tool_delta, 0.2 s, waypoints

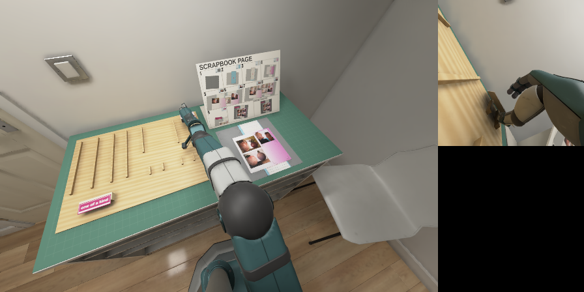R -156 525 556, -9 67 73, -49 -67 55, 47, tips 15 16 124, 21 78 125, 4 78 125. Base. Head 77 55. Camera 576, 0 82 57, 100 0 0

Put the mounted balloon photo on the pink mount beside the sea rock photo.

R496501500496509516501t500500500i499500500m500500500 B500500500
